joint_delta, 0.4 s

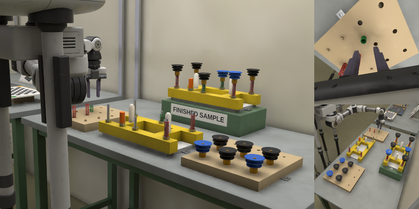R joints -85 98 85 80 83 96 118, 658 416 82, 0 -1 -100, 92 -40 0, 32. Torso joints 617. Base. Camera -397 -976 407, 71 67 -21, 69 -72 2

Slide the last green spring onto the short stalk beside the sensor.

R501479520484522477519500 B500500500
